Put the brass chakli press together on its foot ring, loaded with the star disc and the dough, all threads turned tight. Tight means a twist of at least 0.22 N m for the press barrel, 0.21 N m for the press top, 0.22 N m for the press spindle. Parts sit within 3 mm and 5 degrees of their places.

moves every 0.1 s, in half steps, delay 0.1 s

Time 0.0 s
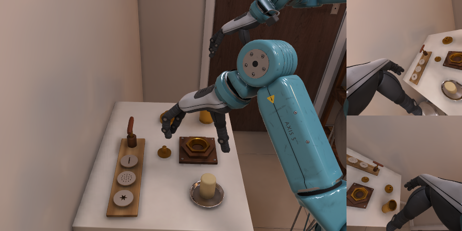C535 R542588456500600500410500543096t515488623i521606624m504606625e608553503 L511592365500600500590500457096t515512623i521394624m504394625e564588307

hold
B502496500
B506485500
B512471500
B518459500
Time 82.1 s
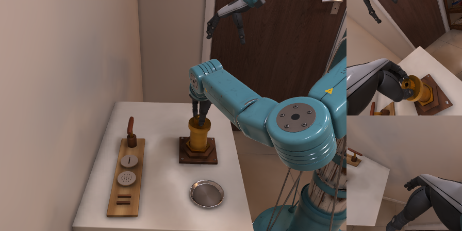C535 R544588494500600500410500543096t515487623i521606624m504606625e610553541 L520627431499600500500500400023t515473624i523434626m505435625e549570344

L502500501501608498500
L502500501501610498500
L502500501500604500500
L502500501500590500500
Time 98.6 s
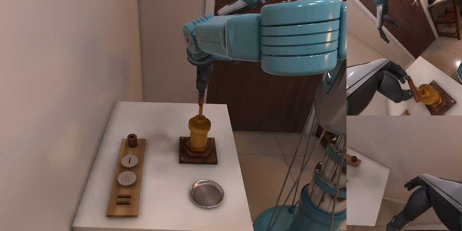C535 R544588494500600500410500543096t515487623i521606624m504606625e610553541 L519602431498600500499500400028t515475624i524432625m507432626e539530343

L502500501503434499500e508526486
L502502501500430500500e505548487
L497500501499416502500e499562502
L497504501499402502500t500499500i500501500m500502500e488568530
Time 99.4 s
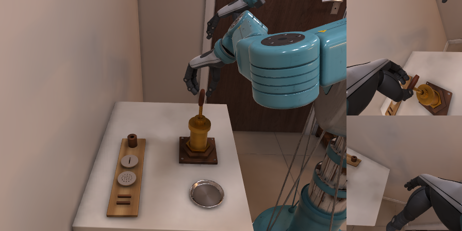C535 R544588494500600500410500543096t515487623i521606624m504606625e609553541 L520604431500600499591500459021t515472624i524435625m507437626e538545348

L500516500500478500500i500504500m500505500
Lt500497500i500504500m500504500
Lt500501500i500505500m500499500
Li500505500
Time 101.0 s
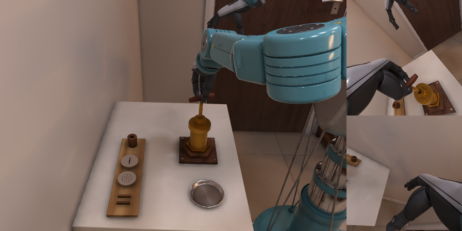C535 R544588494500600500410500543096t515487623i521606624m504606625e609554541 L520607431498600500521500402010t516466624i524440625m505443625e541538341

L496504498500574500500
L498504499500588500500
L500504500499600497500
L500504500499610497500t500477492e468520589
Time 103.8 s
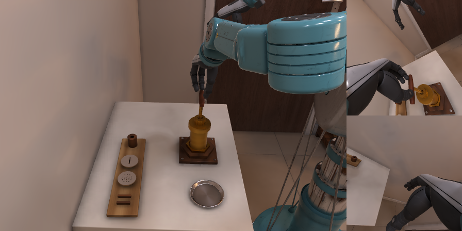C535 R544589494500600500410500543096t515487623i521606624m504606625e609554541 L520603431499600499541500409027t515475624i524432625m506432625e541536340

L496508500502398501500t500496500i500504500m500505500
L497518503502404501500
L497524501501422503500i500504500m500505500
L499524502499448502500t500497500i500504500m500505500
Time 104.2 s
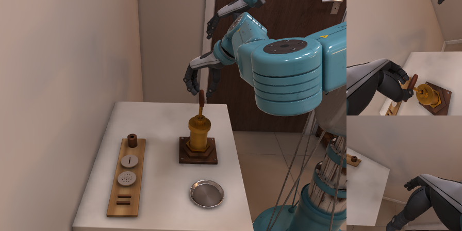C535 R544588494500600500410500543096t515487623i521606624m504606625e609553541 L520604431500600499589500455022t516472624i524435625m506435625e539547347

L500518500500472500500t500497500i500504500m500505500
L500510500498488499500i500504500m500505500
Lt499497500i500502500m500505500
Lt499501500i499500500m500501500
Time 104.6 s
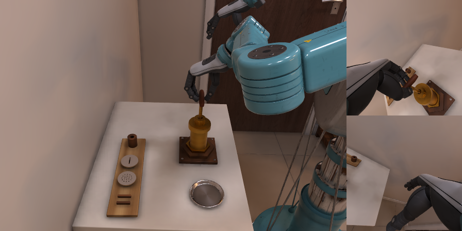C535 R544588494500600500410500543096t515487623i521606624m504606625e609553541 L520608431499600499598501480014t516469624i524438625m506441625e537551353

Lt500492498i499504499m500504498
L501502498500506500500t502482494i499509497m499508495
L501502498500528500500t503475491i499512496m499511494e506486474
L500502500500556500500
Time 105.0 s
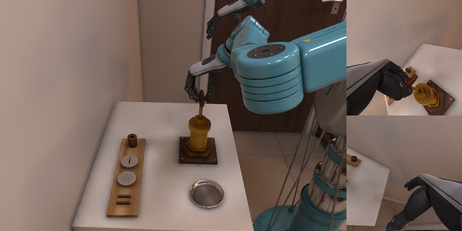C535 R544588494500600500410500543096t515487623i521606624m504606625e609553541 L520608431499600499598500478011t516468624i523440625m506442625e537551353

L500502500500584500500i498512496m500511495
L501502498501604498500e526464437
L501502498501600498500
L501502498500586500500t501477491i498513495e506462479
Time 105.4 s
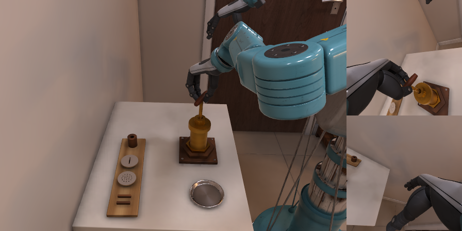C535 R544588494500600500410500543096t515487623i521606624m504606625e609553541 L520608431499600499572500431010t516466624i524440625m507442625e540546342

L501502498500576500500
L498502499500574500500
L498502499500574500500
L498502499500574500500
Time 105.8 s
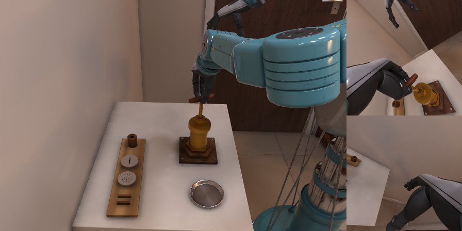C535 R544589494500600500410500543096t515487623i521606624m504606625e609554541 L520608431499600500522500403010t516466624i524440625m507442625e541540340

L498502499500576500500
L500502500501588498500e479516547
L500502500499600497500
L500502500498610499500
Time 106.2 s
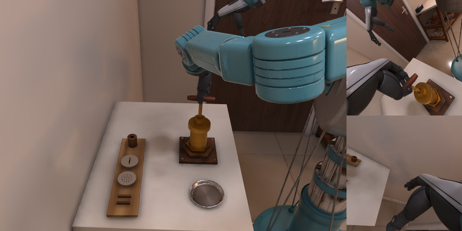C535 R544588494500600500410500543096t515487623i521606624m504606625e609553541 L519608431499600501468500405010t516466624i525440625m507442625e538542346

L502502501500618500500e469516604
L502502501500624500500
L500502500498624499500
L500502500497608501500e487498605
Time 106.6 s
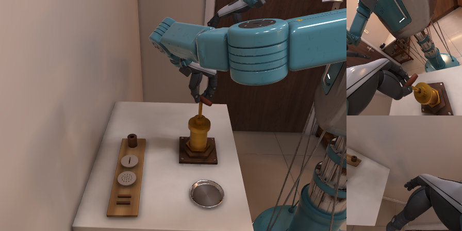C535 R544588494500600500410500543096t515487623i521606624m504606625e609554541 L520609431500600503409501459010t516466624i525440625m507442625e532545366

L500502500497586501500t501480492i497510496m498510495
L500498500497552501500t500492498i499504499m499504499
L500496500t500501500i501500500m501500500
L500488500498496499500i501500500m501499500
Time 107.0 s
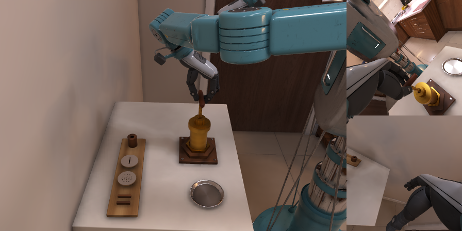C535 R544588494500600500410500543096t515487623i521606624m504606625e609554541 L520609431501600502402500518010t516466624i524439625m506442625e531544381

L500478500498480499500t500502500i500499500m501498500
L499474497498448499500i500499499m500498499
L499478497500416500500t500505500i500496500m500495500e503488424
L501486498500392500500t499506500i500494500m499492500e511490399
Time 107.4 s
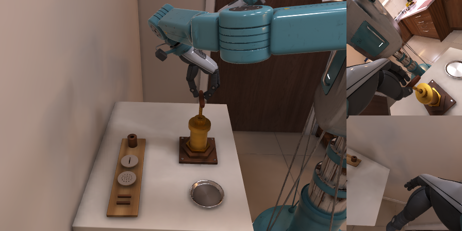C535 R544588494500600500410500543096t515487623i521606624m504606625e609554541 L520605431501600501400501502014t516468624i525438625m508440625e531543377

L501494498500380500500i499495500e520492387
L503500499500376500500i499497500
L502500501500376500500
L502500501503390499500e531474418
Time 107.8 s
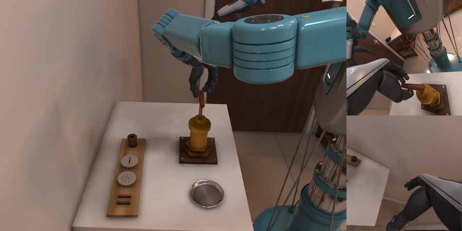C535 R544588494500600500410500543096t515487623i521606624m504606625e610553541 L519603431499600500430499429026t516474624i524432625m507432625e534541356

L502500501503408499500
L500500500502418501500
L500500500500424500500
L503500499503428499500
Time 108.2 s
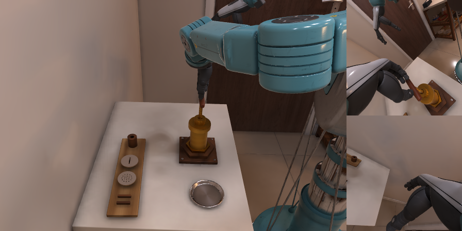C535 R544588494500600500410500543096t515487623i521606624m504606625e610553541 L519603431498600500493500400027t516474624i524432625m507432625e539536343

L504500502503428499500e510520487
L502502501500424500500e507546492
L497502501500412500500e502564505
L496502500500402500500i500501500m500501500
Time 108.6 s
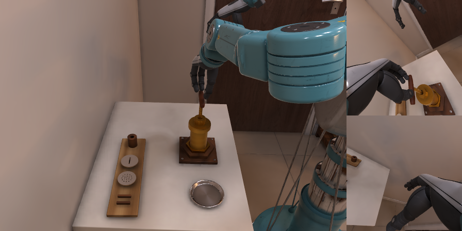C535 R544588494500600500410500543096t515487623i521606624m504606625e610553541 L520603431499600499544500410027t516474624i524432625m507432625e542539339

L497510501501400503500t499496500i500505500m500505500
L499518502501406503500
L499524502499428502500i500505500m500505500
L497524501500454500500t500497500i500505500m500505500
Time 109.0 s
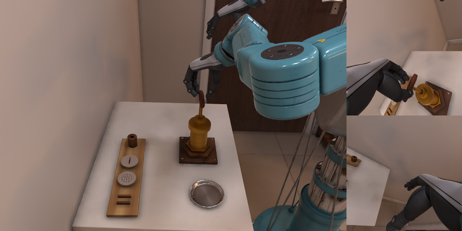C535 R544588494500600500410500543096t515487623i521606624m504606625e609554541 L520605431499600499591500458021t515472624i524436625m507436625e539549347

L498518499500476500500t500497500i500505500m500505500
Li500499500m500505500
Lt500502501i500499500m500505500
Lm500506500
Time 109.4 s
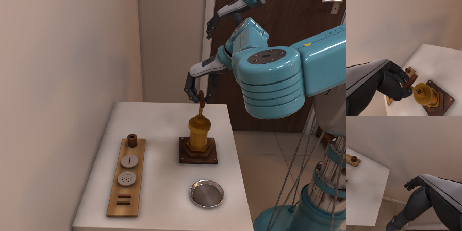C535 R544588494500600500410500543096t515487623i521606624m504606625e609554541 L519609431499600499598501479014t515469624i524439626m507441625e537553353

Lt501494499i499505499m500503498
L502500501500508500500t501485495i499509497m499506496
L502500501500532500500t502478492i498511496m499509494
L502500501500562500500t501483494i499509497m499508496
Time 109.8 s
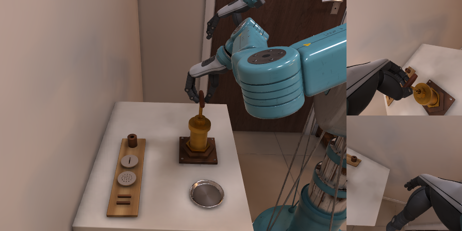C535 R544589494500600500410500543096t515487623i521606624m504606625e609554541 L519609431499600499597501477012t515468624i524440625m507443625e537553353

L501498498500590500500t501484495i498509497m499508496
L503500499500604500500t501483494i498510497m499509496e523462443
L501500498500598500500t501480493i498511496m499510495
L501500498501586498500t502478492i498513496m500511495
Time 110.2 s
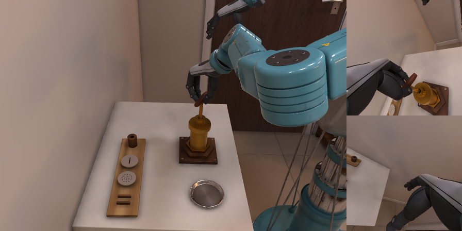C535 R544588494500600500410500543096t515487623i521606624m504606625e610553541 L520609431499600499569500428010t515467624i523440625m506444625e541548342

L499500497501578498500t502477491i498513495m500512494e497470497
L498500499500576500500
L498500499500574500500
L500500500500576500500
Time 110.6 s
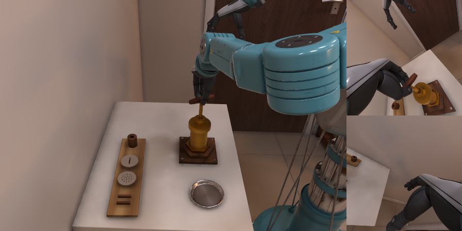C535 R544589494500600500410500543096t515487623i521606624m504606625e610553541 L520609431498600500518500402010t516467624i523441625m508444625e541542340

L498500499500584500500
L498500499500596500500t500479492i499511496m498510495e475516557
L500500500500608500500t501477491i498513496m498511495
L500500500500616500500e467510597
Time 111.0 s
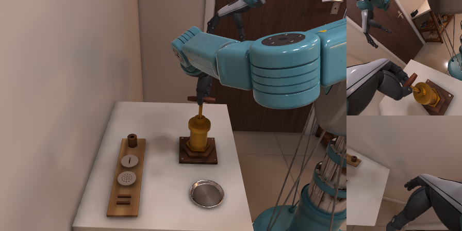C535 R544588494500600500410500543096t515487623i521606624m504606625e610553541 L520609431499600501460500408010t516467624i523441625m508444625e538544348

L500500500500622500500t501477491
L498500499499624502500i498513495
L500500500499616502500e483498612
L498498499497596501500
